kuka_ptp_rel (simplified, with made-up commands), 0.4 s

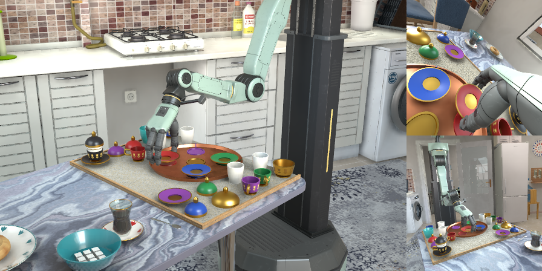R joints -7 16 95 13 -75 -20, 659 136 61, 2 1 -100, 88 47 2, 91, tips 20 1 149, 31 111 150, 8 111 150, -13 51 67. Torso joints 616. Base. Camera 1379 1518 671, -50 -80 -33, -85 53 0

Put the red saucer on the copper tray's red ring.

PTP_REL {A1 6.18, A2 -0.89, A3 -0.02, A4 10.70, A5 -5.35, A6 -18.41}
GRIP(76.2)
